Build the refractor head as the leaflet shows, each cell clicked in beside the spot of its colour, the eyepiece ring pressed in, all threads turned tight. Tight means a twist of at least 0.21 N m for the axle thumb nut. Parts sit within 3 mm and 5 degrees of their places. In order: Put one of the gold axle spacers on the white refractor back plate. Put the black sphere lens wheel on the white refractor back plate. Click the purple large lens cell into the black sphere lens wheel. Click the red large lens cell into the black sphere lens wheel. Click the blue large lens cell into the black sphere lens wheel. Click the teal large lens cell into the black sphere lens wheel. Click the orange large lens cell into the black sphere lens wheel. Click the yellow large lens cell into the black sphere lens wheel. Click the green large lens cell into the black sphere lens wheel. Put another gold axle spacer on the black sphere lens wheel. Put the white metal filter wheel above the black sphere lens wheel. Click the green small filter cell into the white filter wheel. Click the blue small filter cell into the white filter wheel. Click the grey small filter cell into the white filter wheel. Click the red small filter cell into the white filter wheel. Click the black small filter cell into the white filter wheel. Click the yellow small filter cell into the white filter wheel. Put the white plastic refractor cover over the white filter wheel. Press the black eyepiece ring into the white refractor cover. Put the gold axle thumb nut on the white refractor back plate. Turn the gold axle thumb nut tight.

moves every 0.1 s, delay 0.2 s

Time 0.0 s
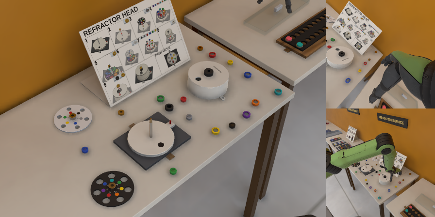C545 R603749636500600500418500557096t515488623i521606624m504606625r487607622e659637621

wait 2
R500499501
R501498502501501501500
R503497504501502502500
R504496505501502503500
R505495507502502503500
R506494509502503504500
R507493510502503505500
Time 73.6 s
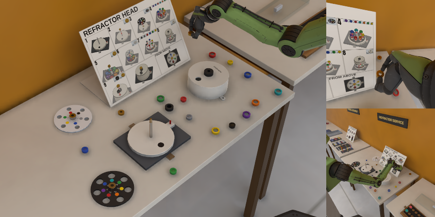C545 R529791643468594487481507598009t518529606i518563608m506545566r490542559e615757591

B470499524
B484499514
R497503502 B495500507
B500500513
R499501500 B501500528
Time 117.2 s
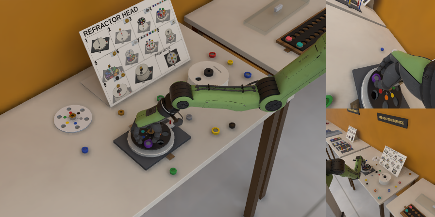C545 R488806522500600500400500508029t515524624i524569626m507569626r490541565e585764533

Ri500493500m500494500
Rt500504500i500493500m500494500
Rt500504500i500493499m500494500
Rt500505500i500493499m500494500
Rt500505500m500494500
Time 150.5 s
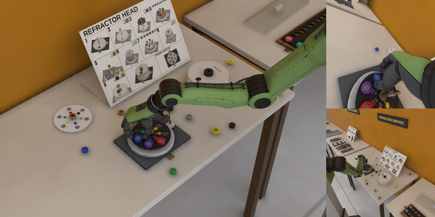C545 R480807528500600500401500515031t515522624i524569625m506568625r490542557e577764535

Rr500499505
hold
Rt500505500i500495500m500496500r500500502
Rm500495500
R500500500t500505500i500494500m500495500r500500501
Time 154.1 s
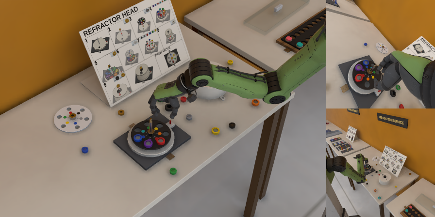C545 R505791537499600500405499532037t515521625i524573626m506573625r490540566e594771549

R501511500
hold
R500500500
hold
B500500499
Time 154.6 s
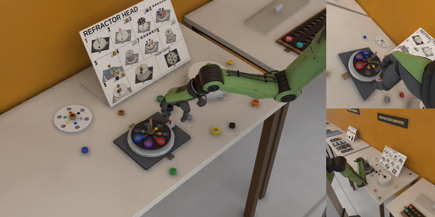C545 R512797539500600500406500535037t515521625i524573626m506573625r490540566e602773552

B498500492
B494500480
R501500501 B489500464
B485501450
R503499501 B483501439
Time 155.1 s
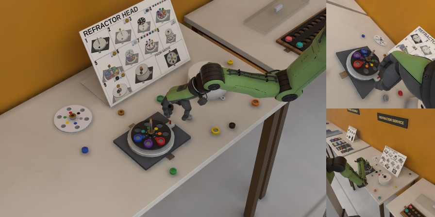C545 R514798543500600500407500537037t515521625i524573626m506573625r490540566e605773554

R502500501 B481501432
R500500500 B479501428
R500500500500500500500 B478502426
R501499500 B478502427
B480501433
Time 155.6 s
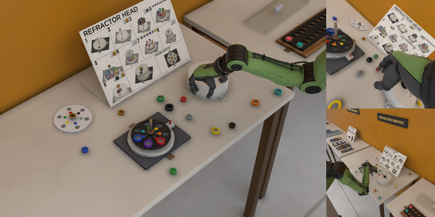C545 R539798574500600500418500557037t515521625i524573626m506573625r490540566e630773564

B483501443
R498500499 B486501453
B490501466
B495500482
R499500500
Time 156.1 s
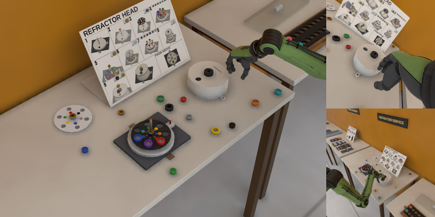C545 R572797598500600500433500574037t515521625i524573626m506573625r490540566e658773568

R497500499
hold
R500500500
hold
hold
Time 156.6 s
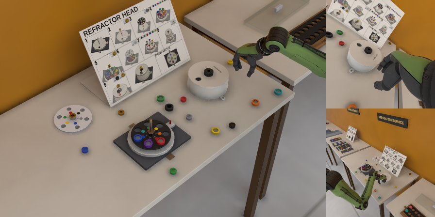C545 R576797601500600500435500576037t515521625i524573626m506573625r490540566e661773568

hold
R508502499500501500500
R518503497500503500500
R528504496500505500500
R535506496500506500500
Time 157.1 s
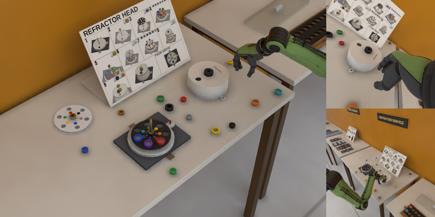C545 R578798601500600500436500577037t515521625i524573626m506573625r490540566e663773568

R540508495500506500500
R541508494500506500500
R542509494500506500500
R540511495500504499500
R531512496
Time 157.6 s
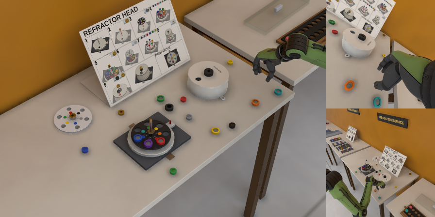C545 R597801598499600500444500583037t515521625i524573626m506573625r490540566e683772570

R521512497
R510511498500499500500
R503508499500498500500
hold
hold
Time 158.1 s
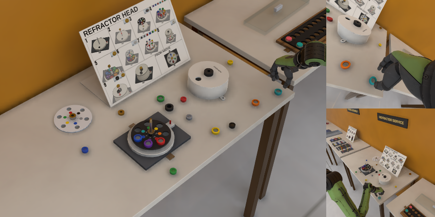C545 R611807597500600500447500585037t515521625i524573626m506573625r490540566e699766572

hold
R500501500
hold
hold
hold
R500509500500497500500
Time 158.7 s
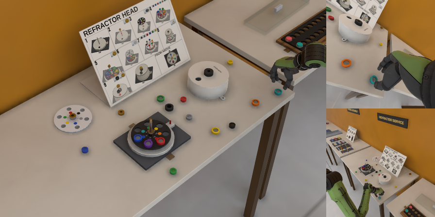C545 R612808597500600500446500584037t515521625i524573626m506573625r490540566e700766572

R500517501500495500500
R500520501500495500500
R500518501500495500500
R500513500500496500500
R500508500
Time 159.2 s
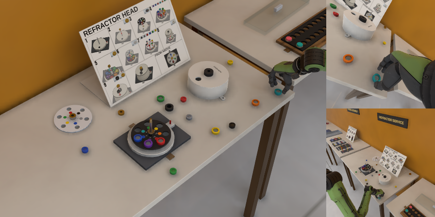C545 R612815597500600500440500580037t515521625i524573626m506573625r490540566e701766570

R500504500
hold
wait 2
Rt500506500i500494500m500495500
hold
Rt500506500i500493500m500495500
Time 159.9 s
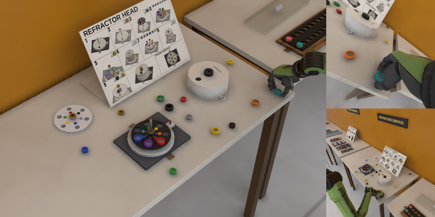C545 R612818597500600500438500579037t515521625i524573626m506573625r490540566e701767569

Rt500505500i500493500m500495500
Rt500505500i500493500m500495500
Rt500500499i499499500m500495500
Rt501505498i499496498m500499499
Rt501513497i499493498m500497498r500500498
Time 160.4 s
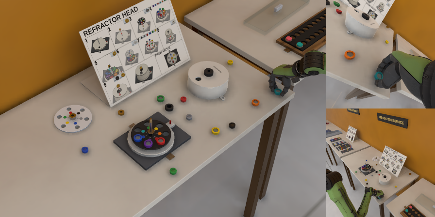C545 R612818597500600500438500579023t515527625i525565626m506565626r490540566e701767569

Rt502519495i499490497m500494497r500500497
Rt502520495i498489497m500493497r500500497
R500495500500501500500t502518495m500492497r500500497
R500486500500503500500r500500497
R500475500500507500500r500500497
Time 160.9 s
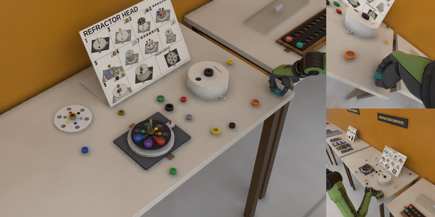C545 R612818597500600500438500579021t515528624i525564626m506565625r490540563e701767569

R500465500500511500500r500500497
R498460501500513500500
R495460503500515500500r500501497
R490464510500516499500
R484470518500515499500
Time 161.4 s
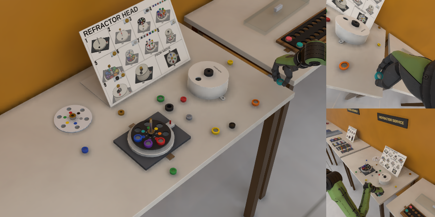C545 R612806597500600500449500586021t514528624i524564626m506565625r490540559e698766574

R477479525500513500500t503518495r500501499
R473488531500509500500
R476495528500505500500
R484498520500503500500r499501499
R491499511
